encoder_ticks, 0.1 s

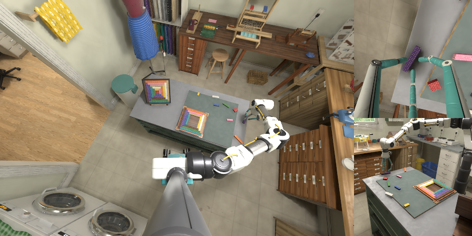R joints 71 73 -100 64 97 -62 -68, 454 -716 44, 0 0 -100, 52 85 0, 37, tips 0 -25 200, 22 12 199, -22 13 200. Torso joints 487. Base. Camera 31 -14 1166, 36 0 -93, -1 -100 -1
2855,2874,909,2781,3152,1347,1274,37,0,-25,200,22,12,199,-22,13,200,487,0,0,2048

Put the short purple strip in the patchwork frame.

2825,2849,911,2743,3169,1371,1252,38,0,-24,200,21,12,199,-21,12,200,487,0,0,2048
